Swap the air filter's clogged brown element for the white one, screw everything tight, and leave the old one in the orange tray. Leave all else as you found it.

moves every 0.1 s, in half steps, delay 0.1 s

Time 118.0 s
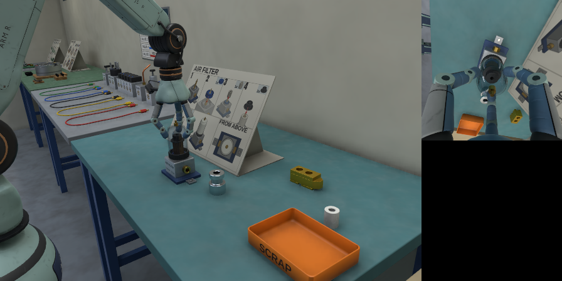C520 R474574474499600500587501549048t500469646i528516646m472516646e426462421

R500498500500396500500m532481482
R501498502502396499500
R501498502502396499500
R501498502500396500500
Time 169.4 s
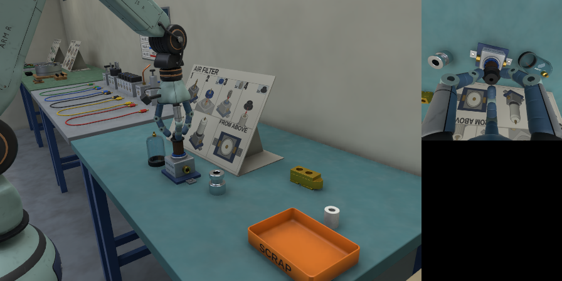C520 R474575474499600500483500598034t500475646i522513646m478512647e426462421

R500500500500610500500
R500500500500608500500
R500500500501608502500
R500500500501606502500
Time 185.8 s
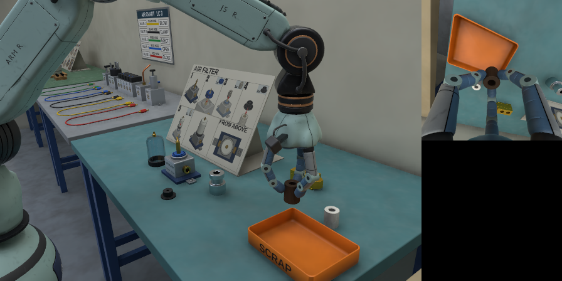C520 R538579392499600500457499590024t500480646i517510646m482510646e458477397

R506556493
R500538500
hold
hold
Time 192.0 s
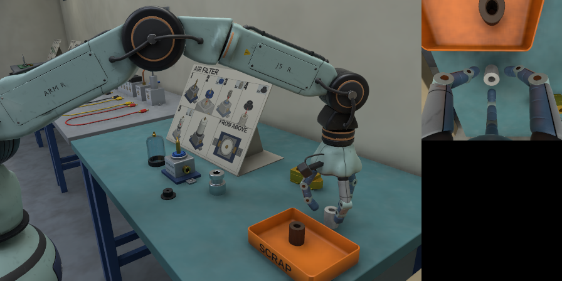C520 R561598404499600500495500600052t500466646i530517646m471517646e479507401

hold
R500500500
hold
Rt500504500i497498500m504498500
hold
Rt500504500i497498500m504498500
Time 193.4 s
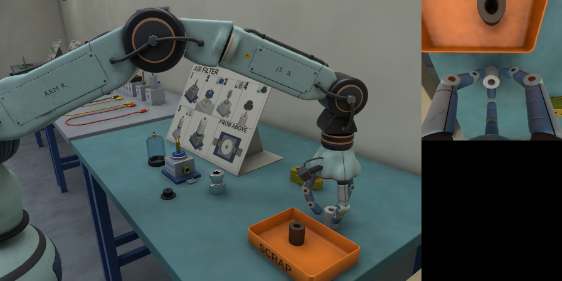C520 R561600404499600500495500600031t500477646i522513646m480511646e479508401

Rt500504500i497498500m504498500
R500496500t500501500i498499500m502498499
R500474500t500505497i493496497m507495496
R500446500t500509495i488493494m512492493
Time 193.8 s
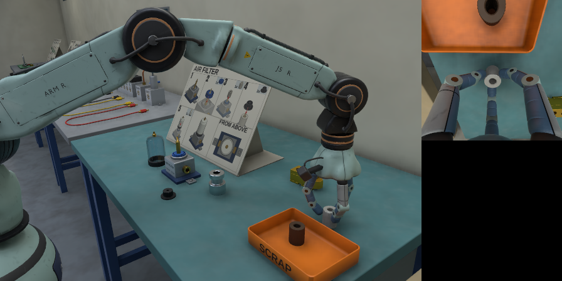C520 R561600404499600500495500600027t500480647i521512647m482511647e479507401

R495424504500494500500t500511495i487493493m513492493
R485414512500486500500t500510496
R462428531500476500500i488494495
R438452551500468500500i489494495
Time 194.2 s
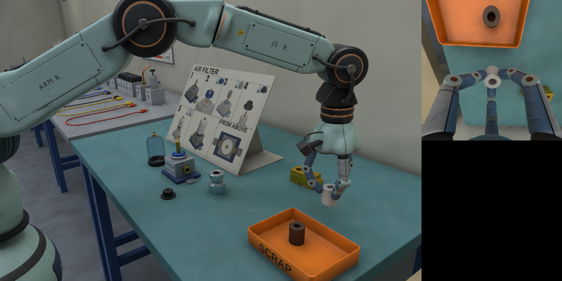C520 R559584406500600500490500599024t500481646i519511645m483509646e475500401

R423468563501462502500
R416476567501460502500
R413480571501458502500
R413480571501458502500
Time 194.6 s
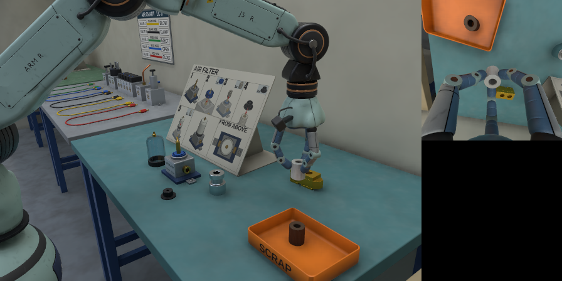C520 R544576418500600500463500593024t500481646i519511645m483509646e462483407

R415480570500460500500
R413480571498460501500
R411480571499458503500
R414480572501458502500
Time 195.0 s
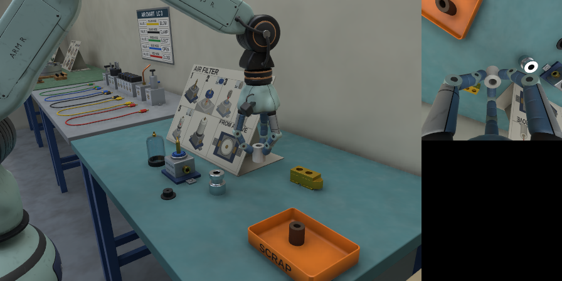C520 R524572434500600500436501577024t500481646i519511645m483509646e448472412

R416480572501460502500
R415480570501460502500
R415480570501460502500
R415480570501458502500
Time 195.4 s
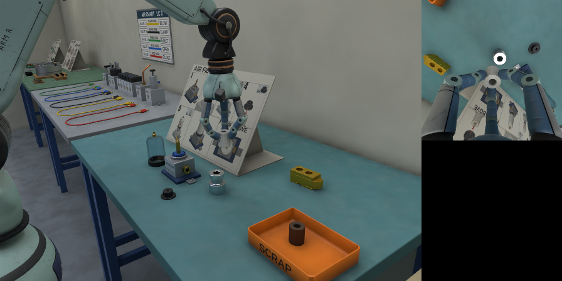C520 R505567449500600499415501553024t500481646i519511645m483509646e435464415

R415480570501458502500
R417480569501462502500
R427484561501478502500
R437494553501492504500m513494493
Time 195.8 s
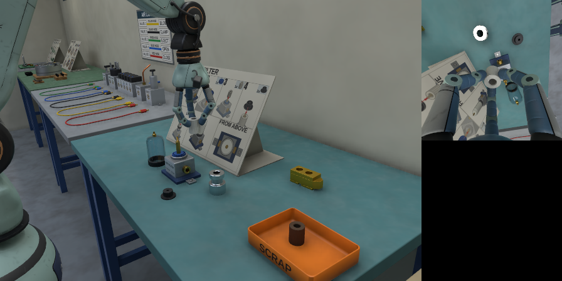C520 R486563465500600499403501525024t500481646i519511645m483509646e425460415

R453518541
R471540526
R487546511
R497540503
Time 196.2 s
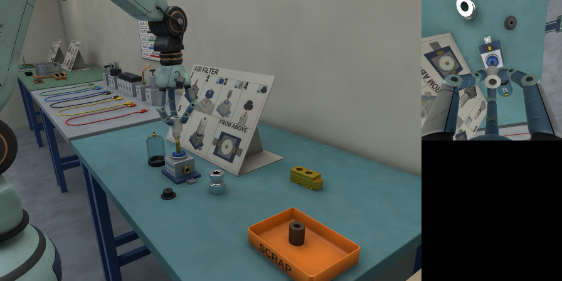C520 R475566474499600499402499521024t500481646i519510645m483510646e424460418

R500524500
R500508500
hold
hold
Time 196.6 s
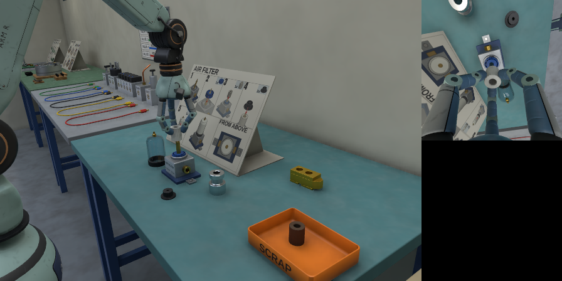C520 R474572474499600500402499521024t500481646i519510645m483510646e425462420

hold
R503504501
R503508501
R503510501m512492494
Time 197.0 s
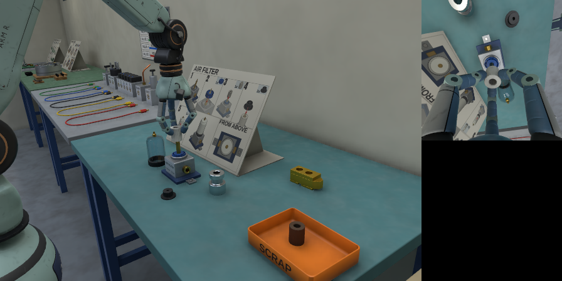C520 R475572474499600500402499521024t500481646i519510645m483510646e426462420

R503510501
R500510500
R500508500
R500508500
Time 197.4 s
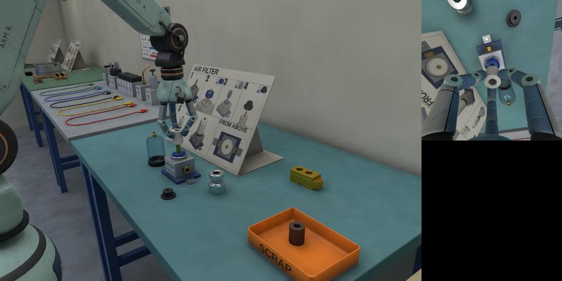C520 R475575474499600500402499521024t500481646i519511645m483510646e427462421

R500510500
R500510500
R500508500
R500508500
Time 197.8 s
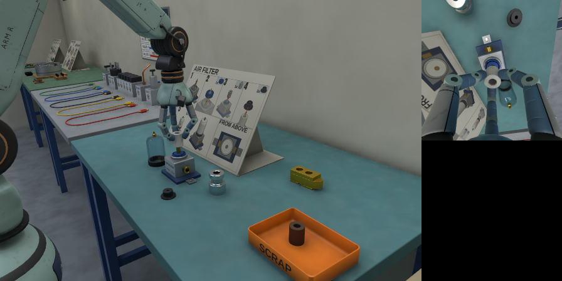C520 R475576474499600500402499521024t500481646i519511645m483510646e427463422

R500510500
R500510500
R500510500
R500510500
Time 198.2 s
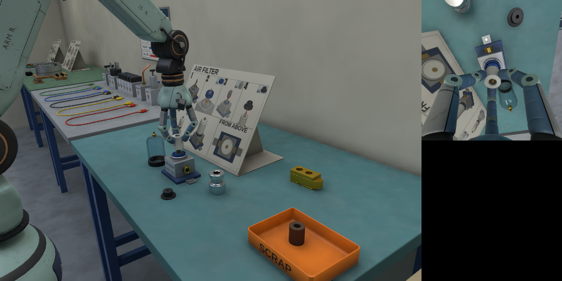C520 R475579474499600500402499521024t500481646i519511645m483510646e428464422

R500510500
R500508500
R500508500
R500508500
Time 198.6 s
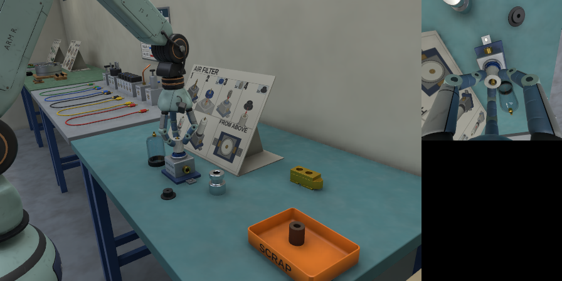C520 R475581474499600500402499521024t500481646i519511645m483510646e429464423

R500510500
R500510500
R500510500
R500500500
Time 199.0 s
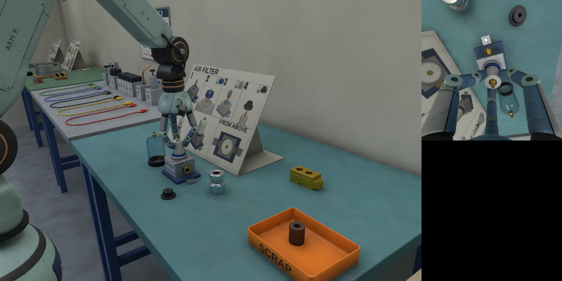C520 R475582474499600500402499521024t500481646i519511645m483510646e429465424

hold
hold
hold
hold
hold
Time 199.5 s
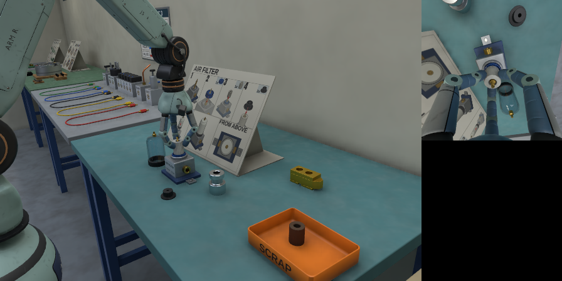C520 R475582474499600500402499521024t500481646i519511645m483510646e429465424

Rt500509496i489495495m512493494
Rt500504498i494498498m506497497
Rt500499500i501500500m499500500
Rt500497500i502501500m498501500
Rt500496500i504502500m497502500
Rt500492500i506503500m494504500
Ri506503500m494504500
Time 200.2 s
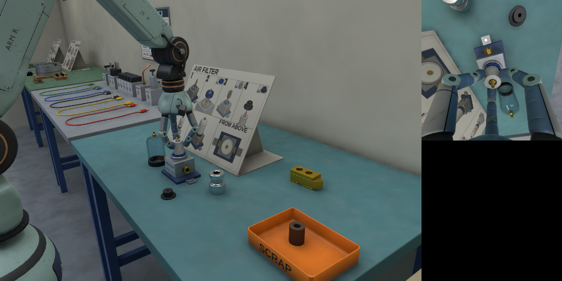C520 R475582474499600500402499521029t500478646i521512646m481511646e429465424

Rt500495501i502502501
hold
R500484500500498500500i499500501
R500460500500496500500
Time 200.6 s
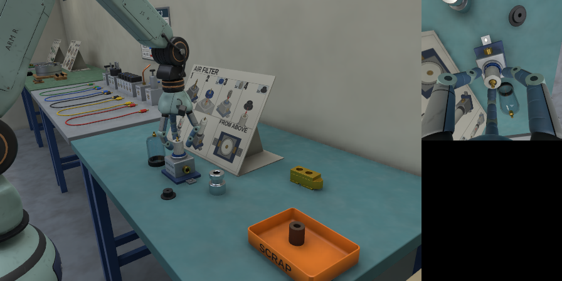C520 R475582474499600500402499521042t500471647i525515646m475515646e429465424

R498444488500492500500
R494442472500488500500
R488462451500488500500
R486490433500488500500
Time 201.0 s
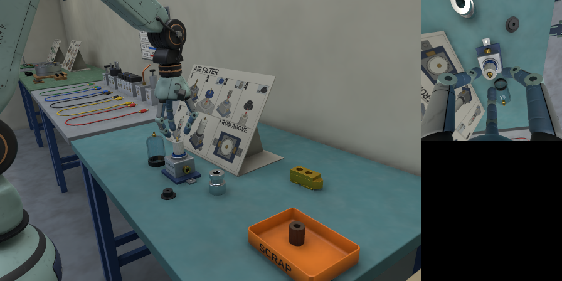C520 R474571470499600500401499514042t500471647i525515647m475515646e425461418

R485512418500486500500
R482524406500484500500
R483540413498482501500
R486560428497482499500
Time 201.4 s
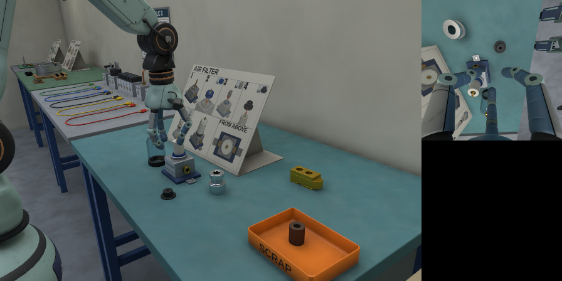C520 R470574451499600501400499503042t500471647i525515647m475515646e418456409

R492572456497486499500
R498570482498490501500
R499558496500492500500
R500542500
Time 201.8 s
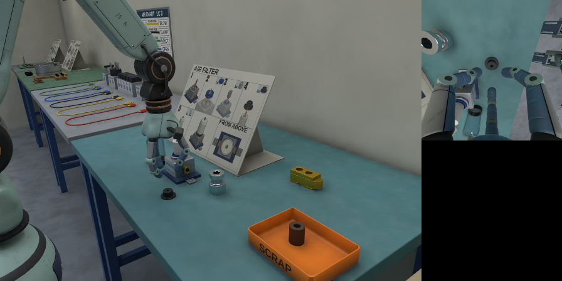C520 R469589443499600500400499493042t500471647i525515647m475515646e423458411

R500524500
hold
hold
R500502500
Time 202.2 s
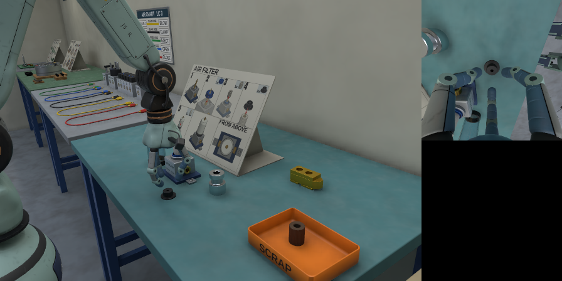C520 R469593443499600500400499492042t500471647i525515647m475515646e427460414

R500522500
R500542500
R500544500
R500534500
